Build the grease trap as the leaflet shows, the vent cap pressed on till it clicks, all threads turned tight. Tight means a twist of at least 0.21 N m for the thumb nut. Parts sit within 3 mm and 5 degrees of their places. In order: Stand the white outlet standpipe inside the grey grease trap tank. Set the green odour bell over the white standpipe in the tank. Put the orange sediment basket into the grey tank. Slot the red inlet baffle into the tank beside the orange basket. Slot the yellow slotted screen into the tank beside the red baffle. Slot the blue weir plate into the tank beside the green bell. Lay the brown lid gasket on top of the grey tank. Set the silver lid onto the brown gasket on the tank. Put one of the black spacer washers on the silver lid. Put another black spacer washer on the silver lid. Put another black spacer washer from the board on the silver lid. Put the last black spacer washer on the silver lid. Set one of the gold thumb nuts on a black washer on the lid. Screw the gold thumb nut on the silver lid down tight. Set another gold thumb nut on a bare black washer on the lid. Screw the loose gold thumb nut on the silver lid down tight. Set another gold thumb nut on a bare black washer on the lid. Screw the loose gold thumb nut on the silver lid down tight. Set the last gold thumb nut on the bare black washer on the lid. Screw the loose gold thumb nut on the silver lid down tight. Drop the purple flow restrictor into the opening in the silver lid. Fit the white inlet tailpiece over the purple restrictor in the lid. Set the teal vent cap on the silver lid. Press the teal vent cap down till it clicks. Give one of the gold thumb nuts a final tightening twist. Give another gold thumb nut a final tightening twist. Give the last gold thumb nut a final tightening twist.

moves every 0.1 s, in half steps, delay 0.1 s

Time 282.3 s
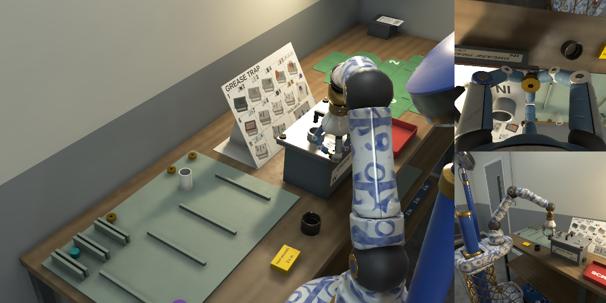C535 R575718548500600500412500453024t500480634i518510634m482510634e568624473

R499500498500530500500t500509491i487493488m514492487
R500498500500556500500t500511492i485492489m515491488
R500496500500584500500t500513494i483492490m516489489
R500496500500602500500i482495490
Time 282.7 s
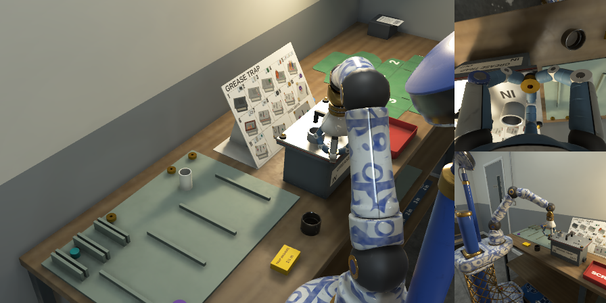C535 R575719548500600500401500484022t500481630i519506630m485512630e566624473

R500496500500608500500i481498490m512485490
R500500500500482500500i479501489m510482488
Rt500512493m508479489
hold
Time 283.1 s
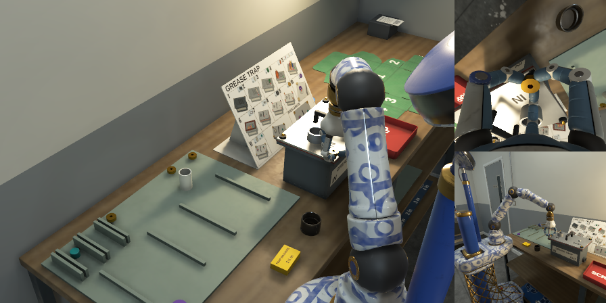C535 R575719548500600500400500507022t500481631i518505631m486513631e564625473

hold
hold
R500500503500514500500i481500489m513482487
R500500503500526500500
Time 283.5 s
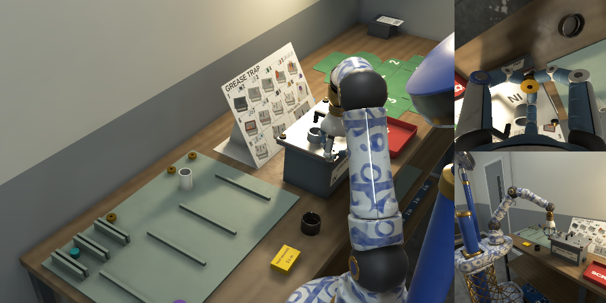C535 R575719547500600500400500505022t500481631i517505630m485513631e565624473

R500500503500532500500
R501500502500534500500i480501489m512481486
R501500502500534500500
R501500502498532501500i480502489m511479486
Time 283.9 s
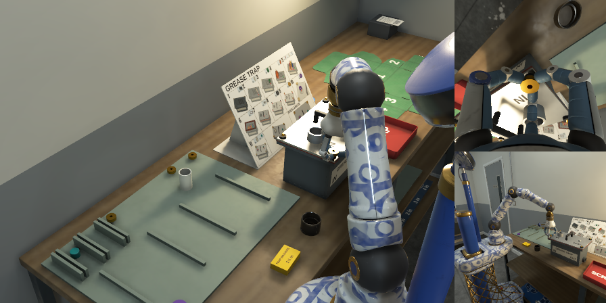C535 R574718548501600500404500528022t500481632i516508631m486513631e564624473

R503500500498520501500i483497490
hold
R503500500500504500500i484497490m509478487
hold
Rt500510494i488496493m509484490
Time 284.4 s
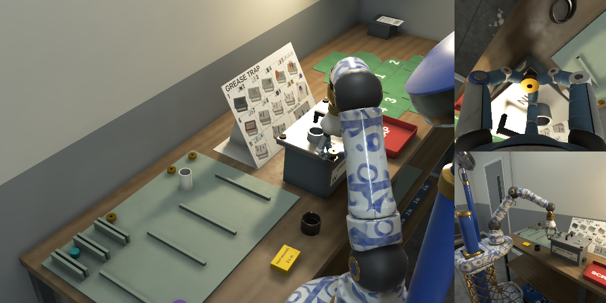C535 R574718548501600499407501538022t500480632i515510631m487513631e563625473

Rt500504498i495499498m503495497
Rt500499500i499500500m499500500
Rt500499500i500501500m498500500
Rt500498500i500501500m498499500
Rt500498500i501501500m498499500
Rt500495501i504503500m494500500
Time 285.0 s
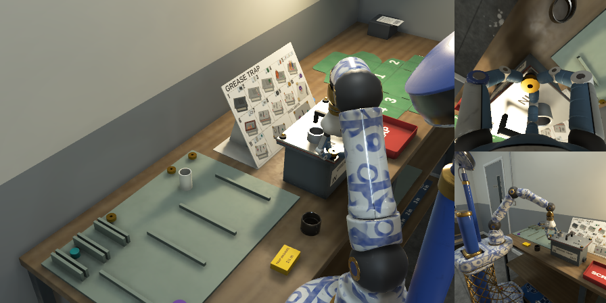C535 R575718548500600499408501539026t500478632i517510631m486516631e563625473

Rt500496500i505503500m493500500
Rt500497500i505503501m492500501
Ri503501501m496498501
Ri501500501
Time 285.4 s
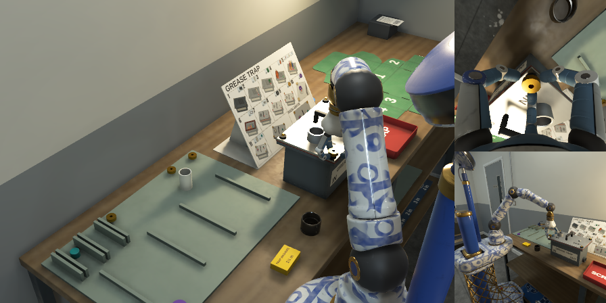C535 R575719548500600499408501539036t500474632i522513632m479515632e563625474

hold
hold
R497474500t500495501i505502501m495503501
R492450499t500491505i509505506m491505506
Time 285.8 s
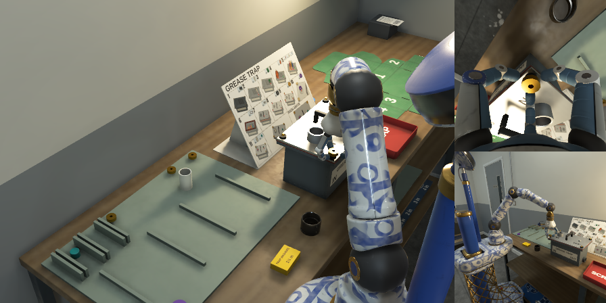C535 R575718548500600499408501539038t500473632i523514633m477514632e563625474

R468444496502504503500t500492505
R441456495502506506500
R417476492501508509500t500498502
R401492491501508512500t500498501
